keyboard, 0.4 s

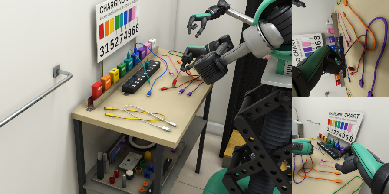R 261 582 1674, -31 78 -54, -90 -42 -9, 14, tips 15 27 124, 15 67 126, 6 44 74, -10 40 66, -22 39 60. L 199 674 1449, -66 65 -38, 50 0 -87, 0, tips 16 -39 123, 16 -55 124, 7 -45 63, -10 -42 57, -22 -41 52. Base. Camera 744, 2 50 87, 100 -4 0

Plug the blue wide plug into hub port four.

L> d15 r20 s21 q8
